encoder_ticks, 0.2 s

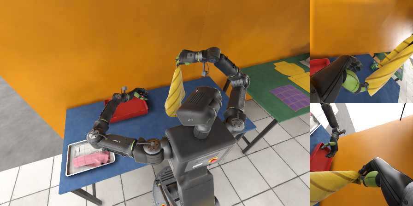R joints 104 44 -53 108 84 -70 -9, 484 -97 1374, 66 9 -74, 27 90 35, 0, tips 15 49 123, 23 55 127, 1 50 126, -12 47 122, -28 49 109. L joints 78 58 -78 91 145 -44 7, 511 126 1135, -34 -85 -40, -93 38 0, 47, tips 15 -16 125, 21 -78 125, 4 -78 126, -13 -78 122, -27 -80 109. Torso joints 474. Base. Camera -243 296 1909, 64 -20 -74, -31 -95 -2
3227,2548,1446,3273,3002,1247,1943,0,15,49,123,23,55,127,1,50,126,-12,47,122,-28,49,109,2932,2705,1155,3085,3696,1548,2133,47,15,-16,125,21,-78,125,4,-78,126,-13,-78,122,-27,-80,109,474,0,0,2048

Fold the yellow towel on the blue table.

3257,2546,1411,3297,2945,1234,2005,0,20,78,106,19,32,116,5,37,119,-12,48,122,-28,50,109,2935,2707,1152,3091,3692,1556,2145,47,15,-15,125,21,-79,125,4,-78,125,-13,-78,122,-27,-80,110,474,0,0,2048
